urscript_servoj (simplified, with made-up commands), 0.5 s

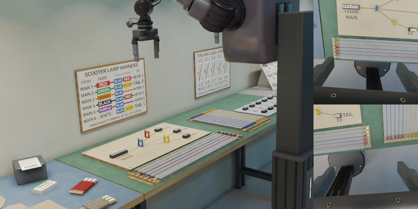R joints -16 133 25 119 -70 37 141, 413 -306 1279, 0 0 -100, 0 -100 0, 110. L joints 128 26 -122 96 -73 32 155, 508 137 1244, 0 0 -100, 0 -100 0, 110. Torso joints 918. Base. Camera -694 1294 1442, 69 -69 -24, -71 -70 -5
right: servoj([-0.2741, 2.3269, 0.4294, 2.0726, -1.2133, 0.6436, 2.4667])
right: rq_move(0)
left: servoj([2.2277, 0.4590, -2.1320, 1.6758, -1.2747, 0.5503, 2.7036])
left: rq_move(0)
set_torso([0.918])
set_base([0.000, 0.000, 0.0000])

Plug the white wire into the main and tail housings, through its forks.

right: servoj([-0.2680, 2.3242, 0.4295, 2.0788, -1.2159, 0.6435, 2.4689])
left: servoj([2.2311, 0.4649, -2.1296, 1.6856, -1.2756, 0.5482, 2.7078])
set_base([0.086, -0.019, -0.0626])
